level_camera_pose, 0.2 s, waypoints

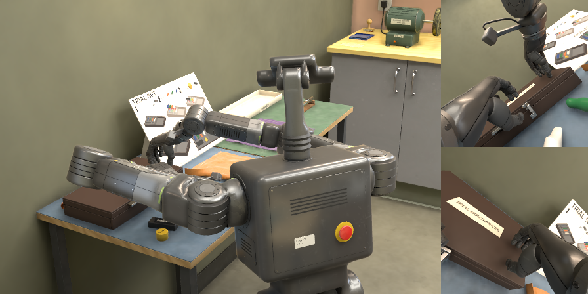R -212 783 1790, -15 98 9, -84 -17 51, 34, tips 14 23 124, 21 72 125, 4 73 125, -12 73 122, -27 75 109. L -213 782 1636, -49 71 51, 49 71 -51, 36, tips 15 -21 124, 23 -72 125, 6 -72 125, -10 -40 66, -21 -39 60. Base. Camera 862, -1 37 93, 100 2 0
R447696697485598509416483551034t500500500i500500500m500500500r500500500l500500500 L447695659451571551549571449036t500500500i500500500m500500500r500500500l500500500 B500500500

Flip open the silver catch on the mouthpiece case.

R447699698485598509416482551037t501497501i500499500 L447696659452571551549570449036
